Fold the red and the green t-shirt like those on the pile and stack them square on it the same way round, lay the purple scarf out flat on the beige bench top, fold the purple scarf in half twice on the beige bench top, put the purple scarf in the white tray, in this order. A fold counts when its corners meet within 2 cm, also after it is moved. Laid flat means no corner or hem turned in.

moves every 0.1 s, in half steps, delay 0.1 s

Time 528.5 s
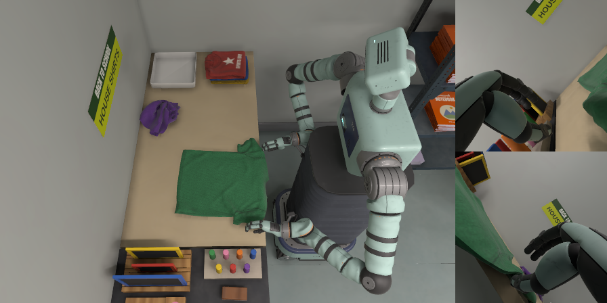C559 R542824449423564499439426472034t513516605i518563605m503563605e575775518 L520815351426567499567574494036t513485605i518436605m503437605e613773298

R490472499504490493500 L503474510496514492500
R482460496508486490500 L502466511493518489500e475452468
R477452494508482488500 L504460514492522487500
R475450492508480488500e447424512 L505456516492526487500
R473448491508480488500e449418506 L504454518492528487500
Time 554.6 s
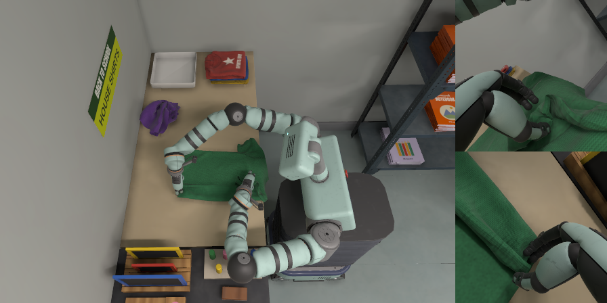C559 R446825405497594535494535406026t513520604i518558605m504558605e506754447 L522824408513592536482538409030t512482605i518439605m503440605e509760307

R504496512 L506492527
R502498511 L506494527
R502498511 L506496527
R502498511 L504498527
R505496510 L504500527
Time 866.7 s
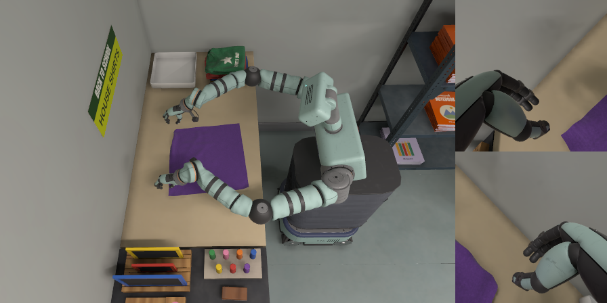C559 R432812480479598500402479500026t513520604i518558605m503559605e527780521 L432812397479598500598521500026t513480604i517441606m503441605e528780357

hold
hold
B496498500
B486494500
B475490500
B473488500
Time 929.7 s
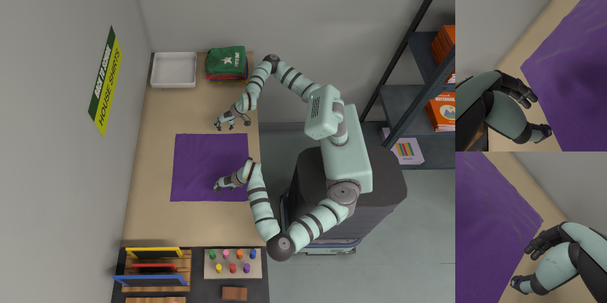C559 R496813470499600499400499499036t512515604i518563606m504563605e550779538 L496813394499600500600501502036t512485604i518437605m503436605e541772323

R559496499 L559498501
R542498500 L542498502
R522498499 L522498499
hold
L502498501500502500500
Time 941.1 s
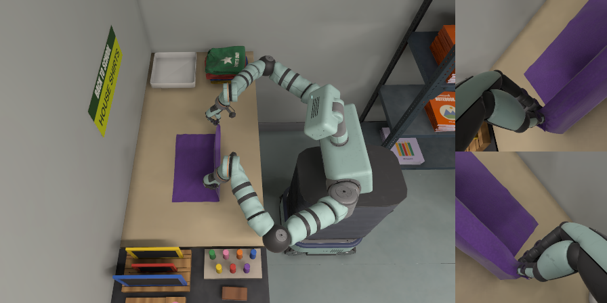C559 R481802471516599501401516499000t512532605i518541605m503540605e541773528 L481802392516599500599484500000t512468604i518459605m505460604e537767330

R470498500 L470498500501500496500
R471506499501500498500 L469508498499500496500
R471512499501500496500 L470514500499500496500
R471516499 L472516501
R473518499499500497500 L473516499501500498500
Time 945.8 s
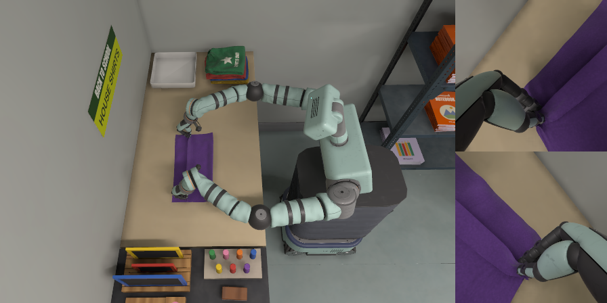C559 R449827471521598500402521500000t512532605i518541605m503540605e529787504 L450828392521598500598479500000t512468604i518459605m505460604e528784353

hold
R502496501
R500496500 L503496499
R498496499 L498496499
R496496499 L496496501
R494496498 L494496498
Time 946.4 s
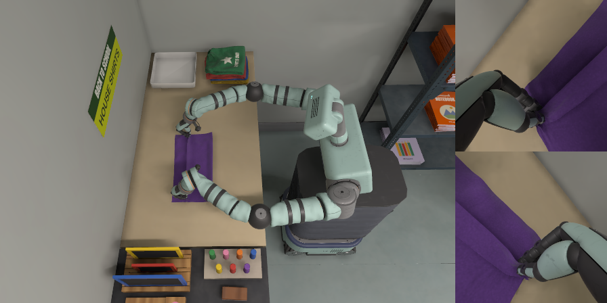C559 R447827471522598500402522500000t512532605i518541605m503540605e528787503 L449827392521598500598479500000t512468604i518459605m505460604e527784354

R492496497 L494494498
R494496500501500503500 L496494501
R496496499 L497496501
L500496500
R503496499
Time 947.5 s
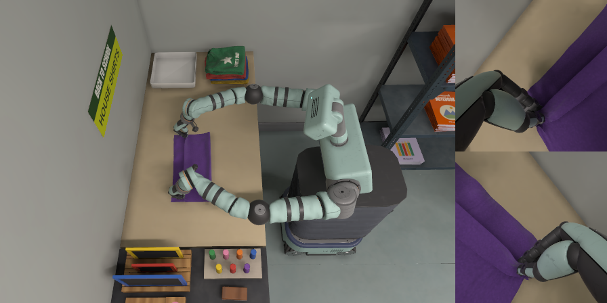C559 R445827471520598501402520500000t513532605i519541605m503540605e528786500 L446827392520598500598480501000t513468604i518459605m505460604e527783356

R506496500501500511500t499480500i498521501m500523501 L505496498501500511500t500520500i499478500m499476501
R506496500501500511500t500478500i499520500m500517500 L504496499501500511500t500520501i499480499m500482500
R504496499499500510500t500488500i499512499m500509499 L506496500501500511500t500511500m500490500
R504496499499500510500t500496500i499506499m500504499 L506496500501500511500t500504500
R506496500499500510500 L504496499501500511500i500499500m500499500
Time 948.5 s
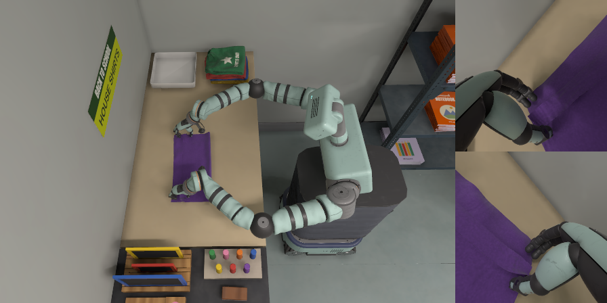C559 R445827471500600500400500500041t513513605i518566605m503566605e532790512 L447827392499600500600501501040t513487604i518434605m504434605e530785344

L504498499501500504500
R504496499499500502500
hold
L502496501
hold
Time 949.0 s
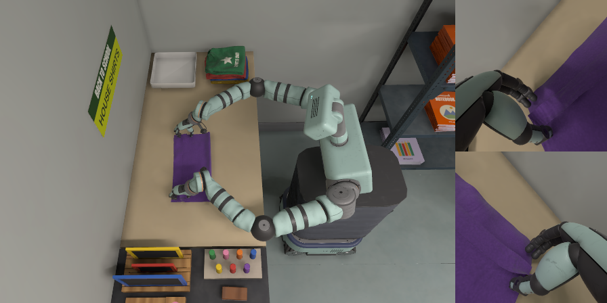C559 R445827471497600499400497500041t513513605i518566605m503566605e532790513 L447827392496600501600504501040t513487604i518434605m504434605e530786343

hold
hold
R503498499501500504500 L504498499498500506500
R503498499501500511500 L504498499499500510500
R504498499502500513500 L504498501500500513500
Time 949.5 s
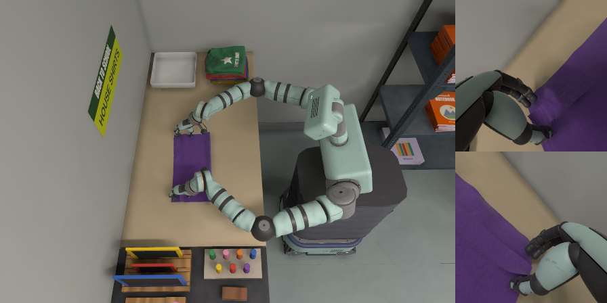C559 R445827471495600500400495499041t513513605i518566605m503566605e532790514 L447827392494600500600506501040t513487604i518434605m504434605e530786343

R503496499501500515500 L504498501499500515500
R500496500499500515500 L502498501499500515500
R498496499500500513500 L496496499501500511500
R492496499501500511500 L492496499501500511500
R487496500499500508500 L487496500499500510500
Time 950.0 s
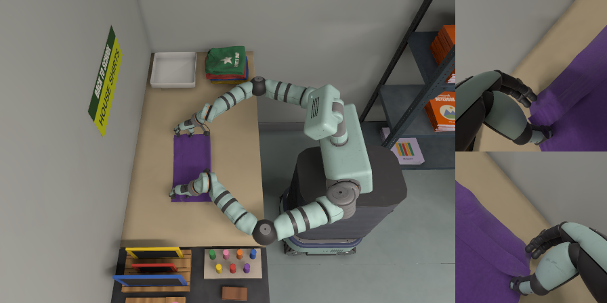C559 R444827471482598500402482500041t513513605i518566605m503566605e534793517 L446827392482598500598518501040t513487604i518434605m504434605e531788340

R484496499499500510500 L485496501499500510500
R483494501501500511500 L483494501501500511500
R485494501501500509500 L484494499501500509500
R485494499499500508500 L485494499499500508500
R485494499499500508500 L487494500499500508500
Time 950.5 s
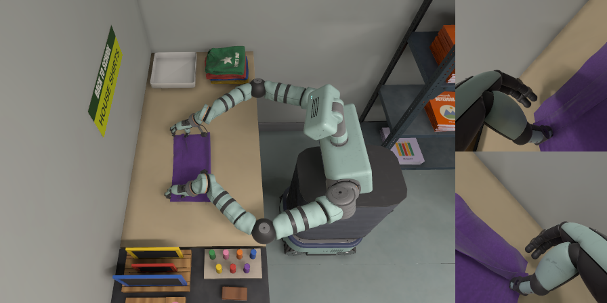C559 R439826471474596500404474500041t513513605i518566605m503566605e534794515 L440827392473596499596527501040t513487604i518434605m504434605e531789341

R487494500499500508500 L485494499499500508500
R487494500499500508500 L485494499501500509500
R487494500501500509500 L488494498502500507500
R492494499 L492494499501500504500
R496496499499500504500 L496496501499500504500
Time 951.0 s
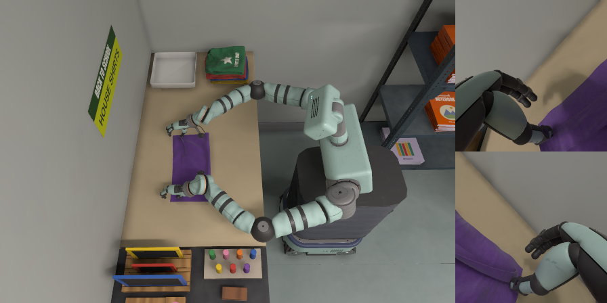C559 R434826471467594500406467499041t513513605i518566605m503566605e533795513 L436826392467594500594533501040t513487604i518434605m504434605e530790343

R498496499
L502496501
hold
hold
hold
L507486498501500498500t500496500i500504500m500504500e497488503
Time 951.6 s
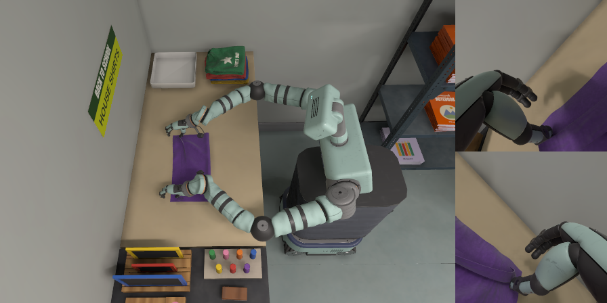C559 R433826471466594500406466500041t513513605i518566605m503566605e533795513 L435826392466594499594534501040t513487604i518434605m504434605e530791344

L509476499502500494500t500490500i500509500m500510500
L515474501501500490500t500488500i500512500m500512500
L519476500500500487500t500489500i500511500m500510500
L525486500501502485500t500496499i500503499m500502499
L532494500501500485500t500501500i500502500m500502500
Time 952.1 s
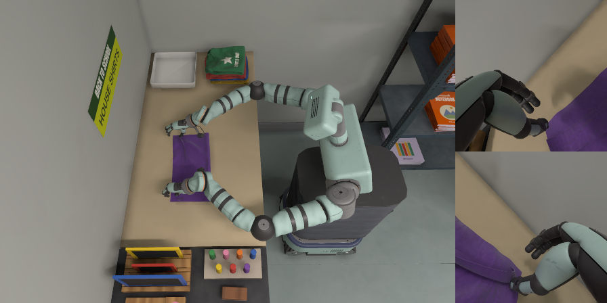C559 R433826471466594499406466500041t513513605i518566605m503566605e533795513 L438821392473596500596527501016t513475604i518447605m504446605e530786343

L535496501499500485500t500501500i500501500
L537496502499500483500t501493499i499506499m500504500
L540498501501500484500t500499500i500502500m500502500
L538500500501500485500t500498500i500501500
L534502501501500485500t500493498i500505499m500503499
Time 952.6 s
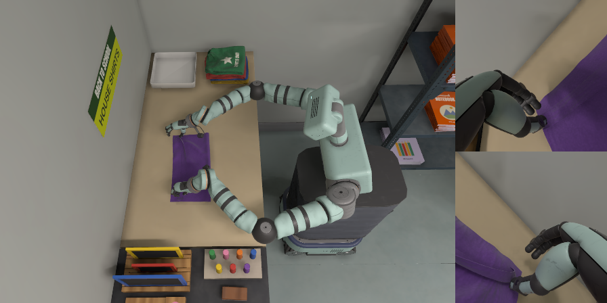C559 R433826471466594499406466500041t513513605i518566605m503566605e533795513 L448822393488599500599512500011t513473604i518450605m504449605e531784340

L527504501500500487500t499500500i500501500m500501500
L523514500499500491500i500498500m500499500
L521522501500500494500i500496501
L515520501499500496500t500502501
L509516499499500496500
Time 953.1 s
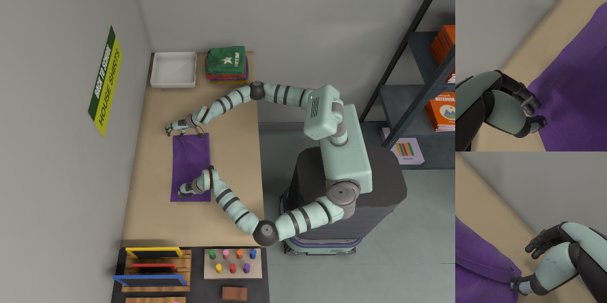C559 R433826471466594500406466500041t513513605i518566605m503566605e533795513 L455826393497600500600503501011t512473604i518449605m504448605e532784338

L506508500501500498500
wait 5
L502496501
hold
hold
hold
L503498499
L503500499
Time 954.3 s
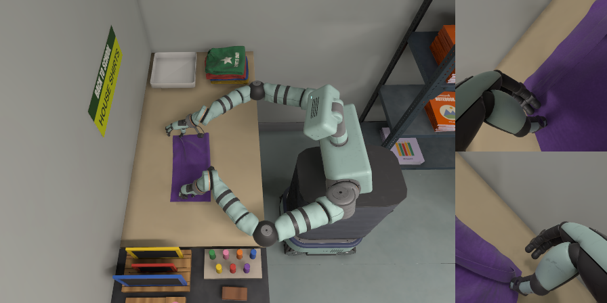C559 R433826471466594500406466500041t513513605i518566605m503566605e533795513 L455828393498600500600502501012t513473604i518448605m504448605e532786338

L502502501
L502502501
L502502501
hold
L503502499
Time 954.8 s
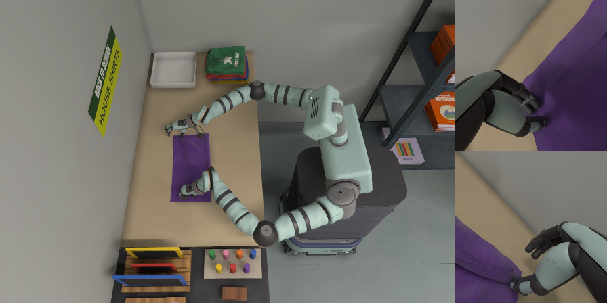C559 R433826471466594500406466500041t513513605i518566605m503566605e533795513 L455829393498600500600502501012t512473604i518448605m504448605e532786338

hold
hold
R504498495501500498500
R506498489501498498500
R505498485501496496500
R504498482501496496500
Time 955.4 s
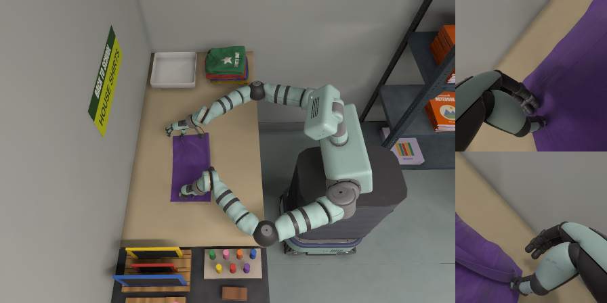C559 R434826470466594500406466499041t513513605i518566605m503566605e532795512 L455829393498600500600502501012t512473604i518448605m504448605e532786338

R505496480501496496500
R503496480501496498500
R503496480498496499500 Lt501500500
R503496480500496500500
R502496482500496500500
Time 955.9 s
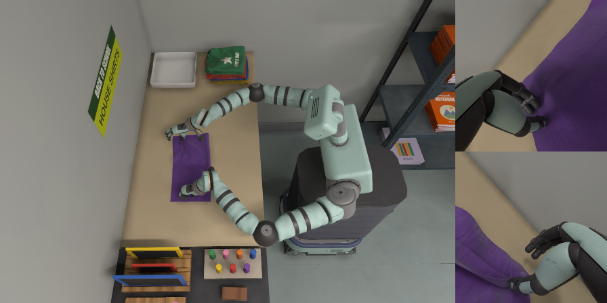C559 R434826464469595499405469495041t513513605i518566605m503566605e531795509 L455829393498600500600502501012t512473604i518448605m504448605e532786338

R502496482500496500500e494494485
R500496481500496500500 Lt501500501m500501501
R498496482500496500500
R496496482500494500500
R493496483
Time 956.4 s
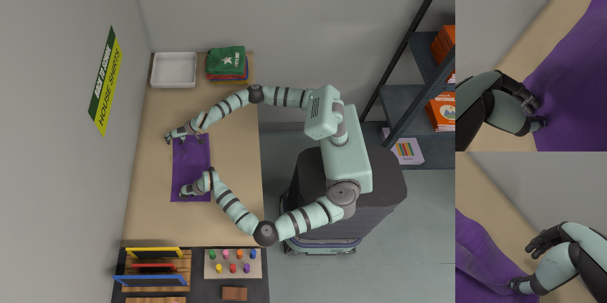C559 R434826459469595498405469491041t513513605i518566605m503566605e530794506 L455829393498600500600502500012t513473605i518448605m504449606e532786338

R495496484500496500500 Lt501500500
R498496482500496500500 Lm499499500
R500496481500496500500
R502496482500494500500 Lm500499499
R504496482
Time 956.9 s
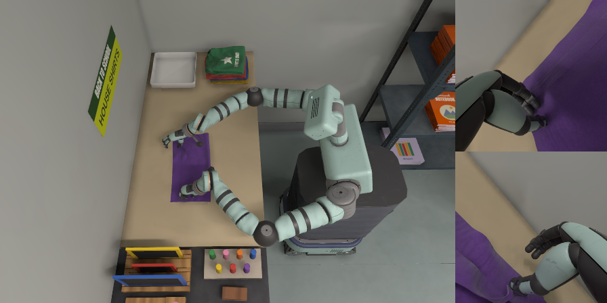C559 R432826454470595497406470487041t513513605i518566605m503566605e529794501 L455829393498600500600502500011t513473605i518448605m503449606e532786338

R504498482500496500500
R505498480500496500500 Lt501501499
R505498480500496500500
R506496483500496500500
R506496483500496500500
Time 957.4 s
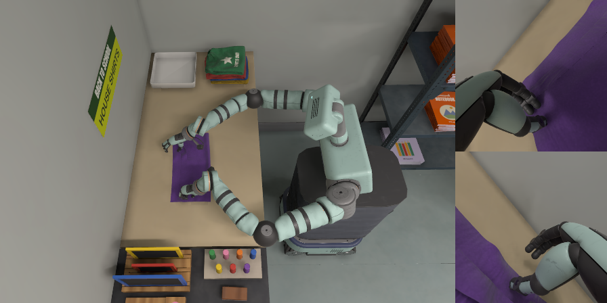C559 R432826448470595495406470483041t513513605i518566605m503566605e528794498 L455829393498600500600502501012t513473604i518449605m503448605e532786338

R506498481499496502500 Lt500501500i500501499
R505498480499494502500 Lt500496499i500503499m500501500
R505496480500494500500 Lt501492498i500506498m500502499
R506496481 Lt501488497i500508498m500503499
R506496483500496500500
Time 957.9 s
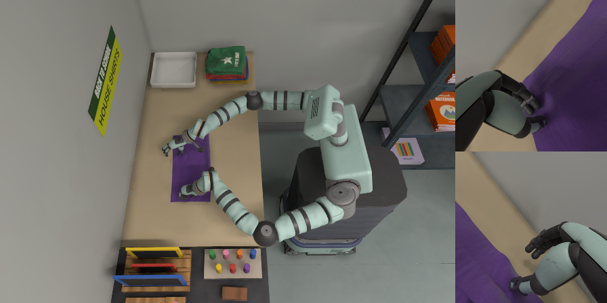C559 R433826443470595494407469479041t513513605i518566605m503566605e528794496 L455829393498600500600502501006t513469603i518452604m503450604e532786338

R504496482 Lt500494499i500504499
R505496480500496500500 Lt500497499i500502499
R506498481500496500500 Lt499501500i499500500m500501500
R506498483500496500500 Lt499503501i500498501
R506496483500496500500 Lt499504501i500498501
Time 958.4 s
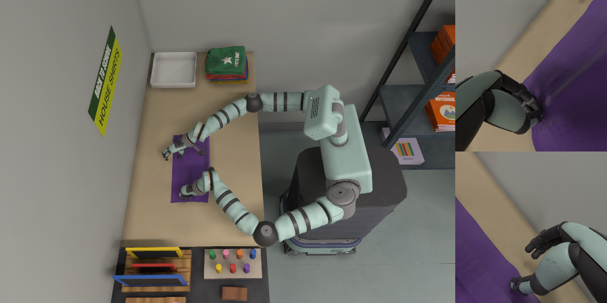C559 R433826438470595493408469476041t513513605i518566605m503566605e527794493 L455829393498600500600502501000t514465602i518455603m503450604e532786338

R505496485500496500500 Lt500504501i500498501
R503498491 Lt500503501i500498501m500500501
R503498497 Lt500503501i500498501
Lt500503501i500498501m500499501
hold
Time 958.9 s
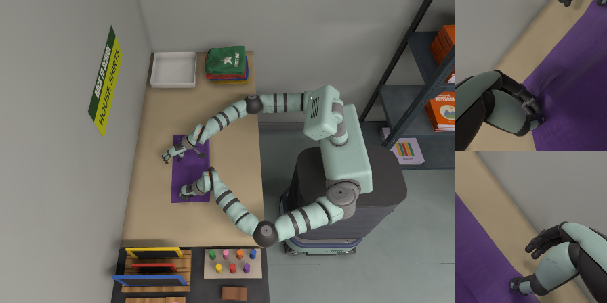C559 R434826435470595492409469473041t513513605i518566605m503566605e527794491 L455829393498600500600502501004t513469603i517453604m503451604e532786338

hold
hold
R507484504499500497500t500505500i500497500m500497500
R509472510499502496500t500510500i500492500m500492500
R511470517500506494500t500514500i500488500m500488500 Lt500503501i500498500
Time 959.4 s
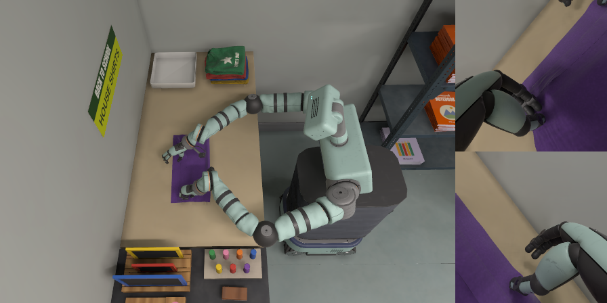C559 R434825435471595492408470473040t513513605i518566605m503566605e527793491 L455829393498600500600502501005t513470603i517453605m503451605e532786338

R514472520501506492500t500508500i500488500m500488500
R519480525501508490500t500505500i500495500m500495500e500482513
R519488530501510490500m500499500
R523494533503510491500t501507498i500497499m500499499
R524496534503508491500t500502500i500498500m500498500
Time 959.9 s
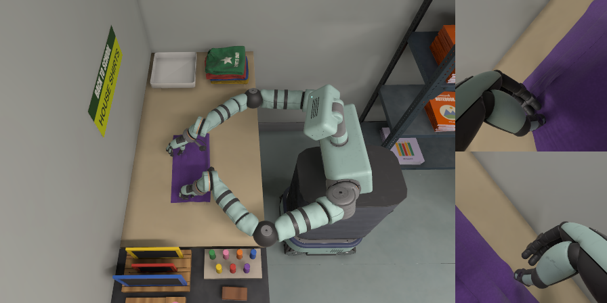C559 R438819441478597494405477480016t513525605i518554605m503554605e527789496 L455829393498600500600502501007t513470604i517451605m503451605e532786338

R525494538501510490500t500505499i500497500
R527494539501510490500t500507498i499495499m500497500
R527496539501510490500t500499500i499500500m500499500
R527496539501510490500i500501500
R528496537501510490500m500501500
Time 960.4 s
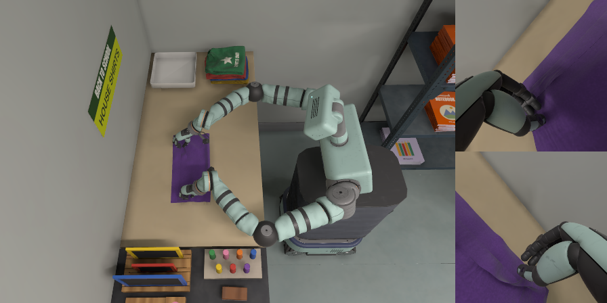C559 R445819452486599498402486488005t513532603i517549605m503551605e529788505 L455829393498600500600502501007t513470604i517451605m503451605e532786338

R528498535502508488500
R530502531502506488500
R530504529501504490500
R524504523500502494500
R516502514499502496500
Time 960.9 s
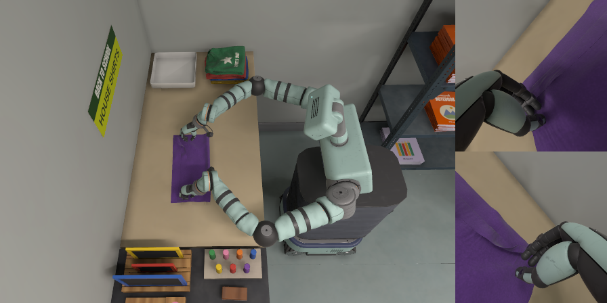C559 R453820462496600499400496495011t513528604i518551605m503552605e533787515 L455829393498600500600502501007t513470604i517451605m503450605e532786338

R510500508
hold
hold
R501498498
hold
R501498490
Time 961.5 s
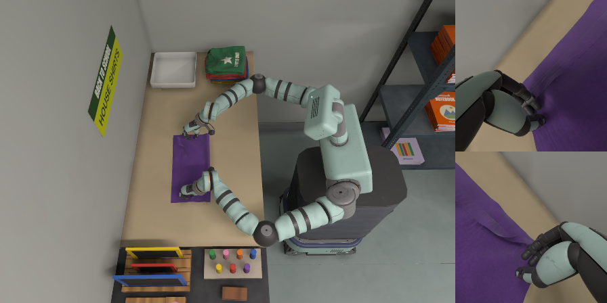C559 R454820463498600499400498496011t513528604i518551605m503552605e533787516 L455829393498600500600502501007t513470604i517451605m503450605e532786338

R503500480
R501504473
R501508471
R501512473502500501500
R500514477
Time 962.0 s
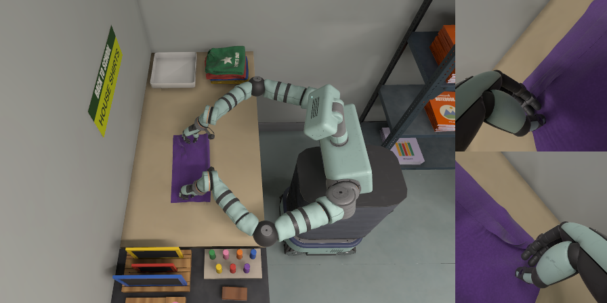C559 R454822458498600499400498496011t513528604i518551605m503552605e531788512 L455829393498600500600502501007t513470604i517451605m503450605e532786338

R501518479
R501520484
R501516490
R502512494
R501506496
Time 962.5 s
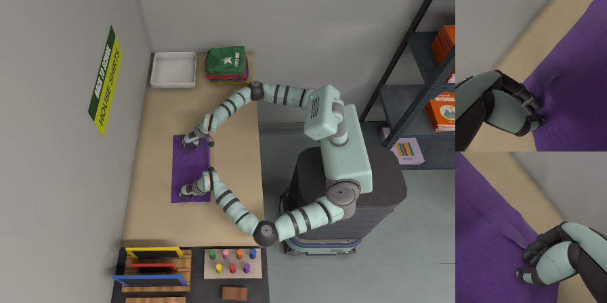C559 R454827453498600500400498496011t513528604i518551605m503552605e530791508 L455829393498600500600502501007t513470604i517451605m503450605e532786338

hold
hold
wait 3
R501498503
hold
R502496501
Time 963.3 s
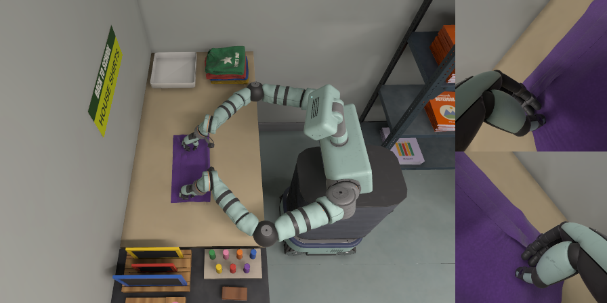C559 R454829453498600500400498496011t513528604i518551605m503552605e530791508 L455829393498600500600502501007t513470604i517451605m503450605e532786338

hold
hold
hold
R503498499
hold
R502498501
R502500501
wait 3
R500498500t500493500i500506500m500506500 Lt500505501i500496501m500496501
R498498499t500485500i500512500m500511500 L498500499t499519503i501482503m500482503
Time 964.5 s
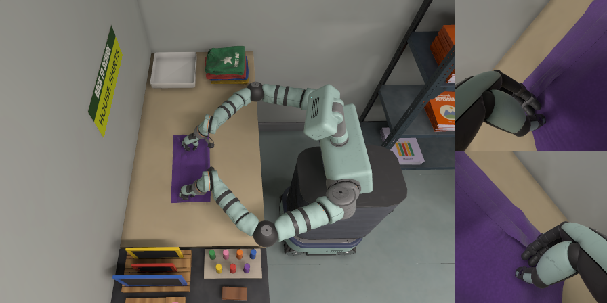C559 R454829453498600500400498496011t513527604i518551605m503552605e530791507 L455829393498600500600502501007t513470604i517451605m503450605e532786338

R496498499t500478499i500517500m500514500 L496502501t500535501i500469502m500466502
R496498501t500472498i500518500m500516500 L496502501t500535500i500466499m500463500
R496500501t500470496i500518500m500518500 L496504499t501537495i500469495m500468497
R496500499t500473496i500520500m500521500 L496506499t501530492i500480494m500477495
R496498499t500477494i500517499m500520500 L496502499t501522492i500493498m500485496
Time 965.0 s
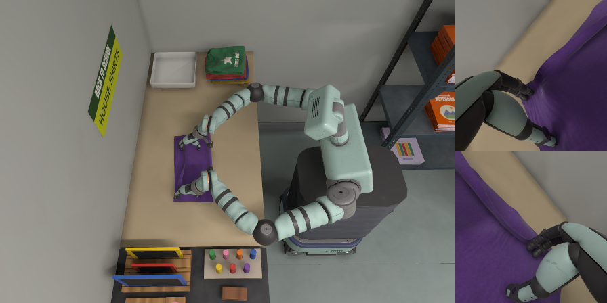C559 R452829453498600500400498496060t513499603i518572605m503571605e530792506 L454829393498600500600502501073t512501606i518416606m503415606e531786339

R496498501t500495499i500508499m500518499 L496498499t501513494i500501501m500499500
R496498501t500505502i500504499m500513499 L497496501t500502499m500505502
R498496499t500509504m501508499 L497496501t500492504m500508502
R498496499m501500500 L496498499t499489505
R497498501m500495501 L496500499t499491504
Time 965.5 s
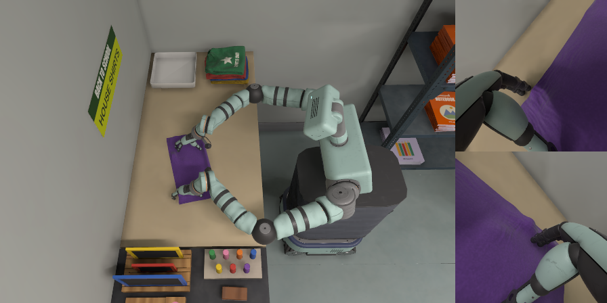C559 R450829452498600500400498496081t513486602i518589604m503595605e529792505 L452830393498600500600502501081t513520599i518411604m503408605e531787341

R496498501 L497504501t500494502
R496500499 L496506501t500495502
R496500499 L494506498t500494502
R496500501m500499500 L494506498
R494500500 L494504498t500493502
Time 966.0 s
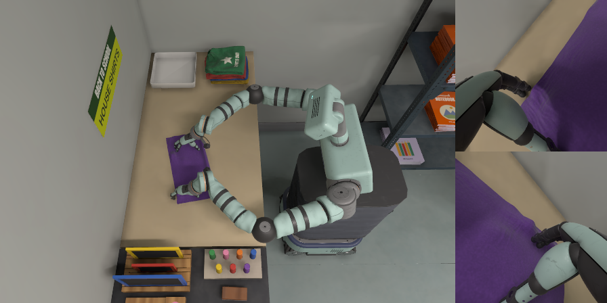C559 R449829452498600500400498496081t513489603i518590604m503590605e529792503 L450830393498600500600502501081t512514602i518411604m503411605e530787342

R494500500t500501500 L494504498t501493502m501500501
R496500499 L494504500t501493502
R496500499 L496504501t501493502
R494500500t500502501 L496504499
R494498500 L494504498t501494502m500499500
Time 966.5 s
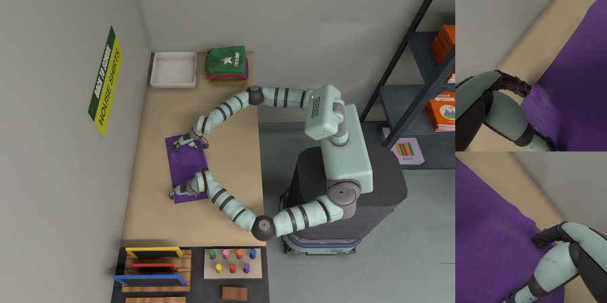C559 R447829452498600500400498496081t513489603i518590604m503590605e529792502 L449829393498600500600502501081t513511603i518411604m504411606e530787344

R496498499 L494504500
R496500499 L494504500
R496498501 L496502499
R496498501 L496502499m499499500
R494498500 L494502500
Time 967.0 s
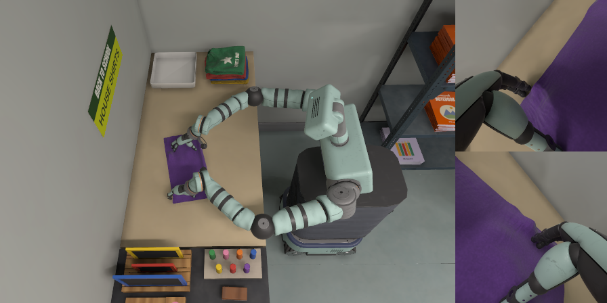C559 R445829452498600500400498496081t513489603i518590604m503590605e528791500 L447829393498600500600502500081t513510603i518411604m504411606e529787345

R496498499 L496502501
R498500499 L498502499
R500498500
hold
R502500501 Lt500497500
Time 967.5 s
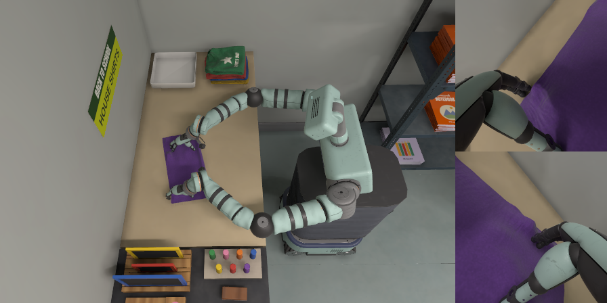C559 R444829452498600500400498496081t513490603i518590604m503590605e528791499 L446829393498600500600502500081t513509604i518411604m503410606e529787346

hold
hold
hold
hold
Lt501497500
hold
hold
Lt500499500
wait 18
Lt501499500
hold
hold
hold
Rm500500499
hold
hold
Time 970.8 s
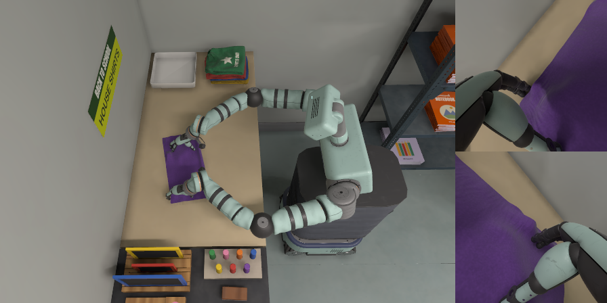C559 R444829452498600500400498496081t513490603i518590604m503590605e528791499 L446829393498600500600502500081t513507603i518411604m503410606e529787346

Rm500500501
Rm500500501
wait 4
Lt500499500
hold
hold
hold
Rt499501500
hold
R506500500 L504502499
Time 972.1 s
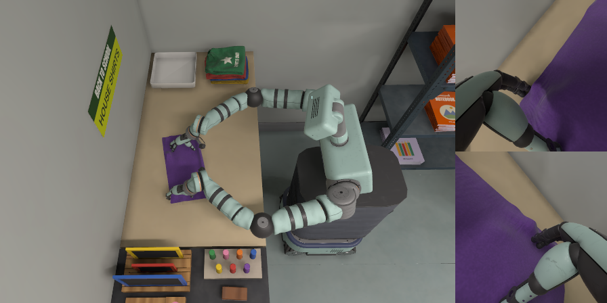C559 R444829452498600500400498496081t513489603i518590604m503590605e528791499 L446829393498600500600502500081t513507603i518411604m503410606e529787346

R512500502500502500500t500501500 L506502502500502500500
R518500504500504500500 L509504503499504502500
R523500506500504500500 L513504505499506502500
R527500507500506500500 L515504505500506500500
R527500507500506500500t500499500 L515504505500506500500t501500500
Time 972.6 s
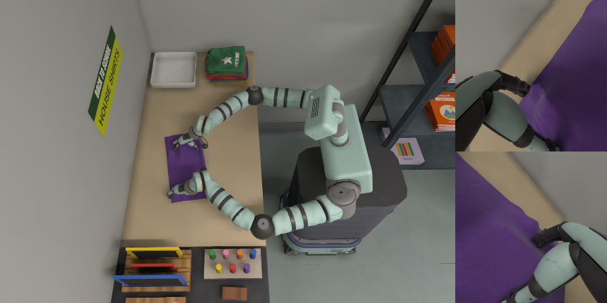C559 R448829453498600500400498499081t512490603i518590604m503590605e529792502 L447829394498600500600502497081t513506603i518411604m503410606e529787345

R525500506500506500500 L516504508499506502500
R526500505500506500500m500499500 L516502508499506502500t502500500
R528500505500506500500t501501500 L515504505499506502500
R527500507501506498500 L515504505501506503500
R527500507501506498500 L515502507502506501500
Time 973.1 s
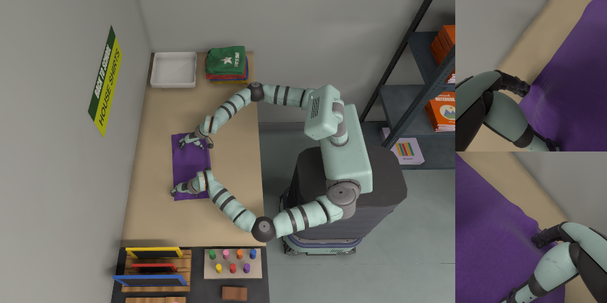C559 R455829455498600500400498505081t513490603i518590604m503590605e530792508 L451829395498600500600502491081t513505603i518411604m503410606e530788343

R528500505500506500500t500501500m500499500 L515502507500504500500
R528500505500506500500t500501500 L515502507499504502500
R527500507500506500500m500498500 L517502506499506502500
R525500506500506500500t500501500 L515504505499506502500
R525500506500506500500t500501500 L515504507502506501500t502501500
